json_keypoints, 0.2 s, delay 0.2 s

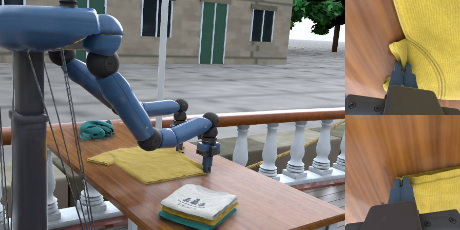R 606 -176 15, 1 0 -100, -100 1 -1, 4. L 675 153 16, 2 0 -100, -86 51 -1, 6. Base. Camera -525 -1586 612, 54 82 -20, 84 -54 6
{"right": {"points": [605.3, -176.2, 134.9, 618.0, -176.1, 14.9, 594.1, -176.0, 14.8]}, "left": {"points": [673.6, 153.0, 136.3, 664.1, 159.4, 16.1, 686.7, 145.9, 16.5]}, "base": [0.0, 0.0, 0.000]}

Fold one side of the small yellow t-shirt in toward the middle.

{"right": {"points": [585.9, -176.4, 144.7, 608.1, -176.4, 26.3, 586.3, -176.2, 24.2]}, "left": {"points": [642.0, 152.5, 171.4, 644.1, 157.4, 51.0, 664.0, 149.4, 52.9]}, "base": [0.0, 0.1, 0.000]}
